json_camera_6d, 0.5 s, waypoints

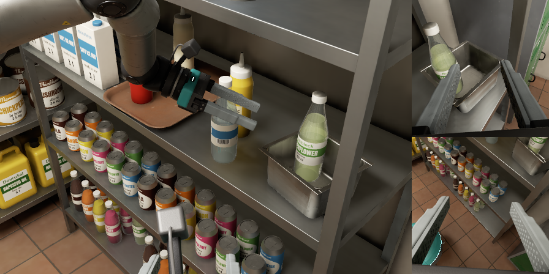R -16 153 551, 3 -2 100, 100 -2 -3, 80. L 86 -42 865, 92 39 7, -19 57 -80, 53. Camera 693, 0 -81 -59
{"right": {"position": [-0.016, 0.153, 0.551], "rotation": [-0.017, -1.000, -0.015, 0.999, -0.016, -0.030], "gripper": 0.080}, "left": {"position": [0.086, -0.042, 0.865], "rotation": [0.353, -0.721, -0.596, -0.187, 0.570, -0.800], "gripper": 0.053}}

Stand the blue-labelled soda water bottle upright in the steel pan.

{"right": {"position": [-0.016, 0.153, 0.551], "rotation": [-0.017, -1.000, -0.015, 0.999, -0.017, -0.031], "gripper": 0.080}, "left": {"position": [-0.017, -0.050, 0.940], "rotation": [0.544, -0.635, -0.549, -0.097, 0.602, -0.793], "gripper": 0.080}}
